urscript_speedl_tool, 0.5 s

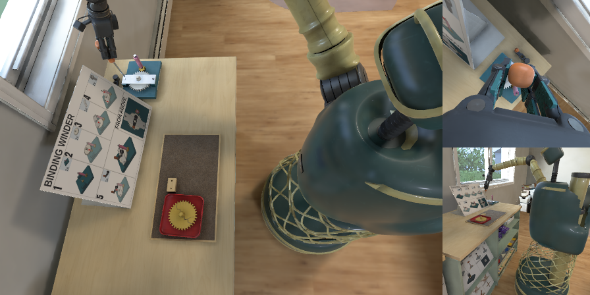R -471 703 676, -29 95 -11, -40 -2 91, 31. Base. Camera 1668, -7 93 37, 100 8 0

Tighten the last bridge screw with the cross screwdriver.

speedl(in_tool([0.004, 0.011, 0.001, 0.57, 0.02, -1.79]), a=5)
rq_move(203)
set_base([0.000, 0.000, 0.000])
